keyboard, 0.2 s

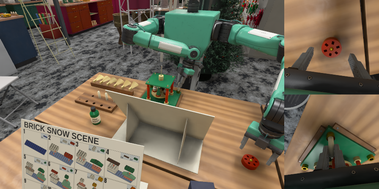R 221 528 852, -28 95 -11, 36 0 -93, 12. L 417 540 364, 0 100 0, 65 0 -76, 82. Base. Camera 606, -2 57 82, 100 3 0

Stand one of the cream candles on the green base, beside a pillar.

R> a1 f6 s1 x12
